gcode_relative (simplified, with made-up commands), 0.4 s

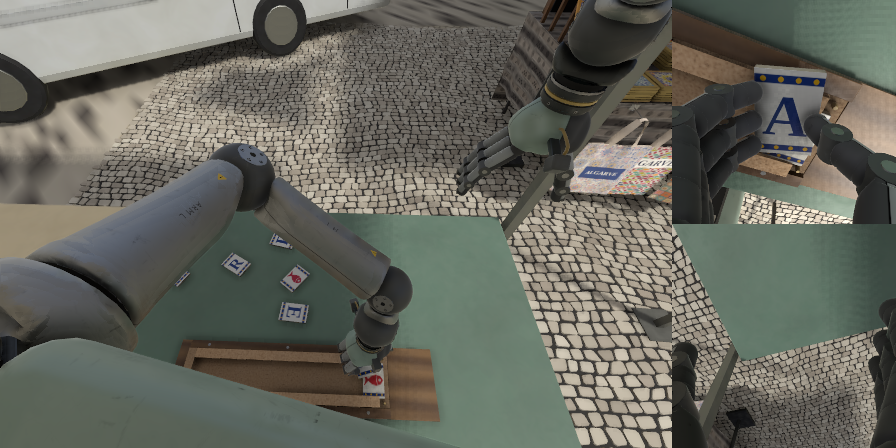R 532 -176 453, 0 0 -100, 0 100 0, 126, tips 0 -75 145, 23 74 147, 0 74 147, -23 74 147. L 310 -4 64, -1 1 -100, 47 -88 -2, 30, tips 0 24 144, 23 -24 146, 0 -24 146, -23 -24 146. Base. Head 14 53. Camera 128 16 809, 58 15 -80, 24 -97 0

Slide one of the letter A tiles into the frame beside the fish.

T1 G91 G1 X-0.1 Y-0.7 Z-0.1
T2 G91 G1 X-14.2 Y-82.2 Z-5.2 A0.1 B0.1 C-13.8 S15.3
